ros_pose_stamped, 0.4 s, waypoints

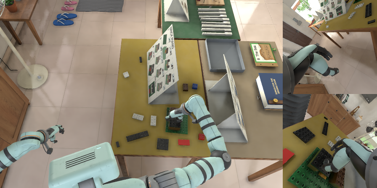R 428 -414 848, -10 -2 -99, 32 94 -6, 22, tips 14 19 93, 12 71 96, 5 36 62. L 448 201 917, 0 0 -100, -82 57 0, 39, tips 12 -13 104, 18 -65 105, 3 -65 105. Base. Camera -41 -119 2014, 50 -11 -86, -22 -98 0
right_pose: {position: {x: 0.4278, y: -0.4144, z: 0.8480}, orientation: {x: -0.166, y: -0.985, z: 0.020, w: 0.048}}
right_gripper: {position: 0.0216}
right_thumb: {thumb_x: 0.0142, thumb_y: 0.0192, thumb_z: 0.0928}
right_index: {index_x: 0.0119, index_y: 0.0705, index_z: 0.0963}
right_middle: {middle_x: 0.0052, middle_y: 0.0362, middle_z: 0.0624}
left_pose: {position: {x: 0.4480, y: 0.2006, z: 0.9174}, orientation: {x: 0.461, y: -0.887, z: 0.001, w: 0.001}}
left_gripper: {position: 0.0387}
left_thumb: {thumb_x: 0.0124, thumb_y: -0.0135, thumb_z: 0.1041}
left_index: {index_x: 0.0178, index_y: -0.0646, index_z: 0.1050}
left_middle: {middle_x: 0.0032, middle_y: -0.0649, middle_z: 0.1051}
base: {forward: 0.0000, left: 0.0000, turn_left: 0.000}

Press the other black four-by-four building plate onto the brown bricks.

right_pose: {position: {x: 0.3905, y: -0.3795, z: 0.8638}, orientation: {x: -0.168, y: -0.983, z: 0.003, w: 0.079}}
right_gripper: {position: 0.0442}
right_thumb: {thumb_x: 0.0126, thumb_y: 0.0001, thumb_z: 0.1018}
right_index: {index_x: 0.0122, index_y: 0.0800, index_z: 0.1030}
right_middle: {middle_x: 0.0052, middle_y: 0.0367, middle_z: 0.0630}
left_pose: {position: {x: 0.4473, y: 0.2009, z: 0.9173}, orientation: {x: 0.461, y: -0.887, z: 0.002, w: 0.001}}
left_gripper: {position: 0.0392}
left_thumb: {thumb_x: 0.0126, thumb_y: -0.0132, thumb_z: 0.1041}
left_index: {index_x: 0.0178, index_y: -0.0651, index_z: 0.1050}
left_middle: {middle_x: 0.0032, middle_y: -0.0657, middle_z: 0.1054}
base: {forward: 0.0000, left: -0.0001, turn_left: 0.000}
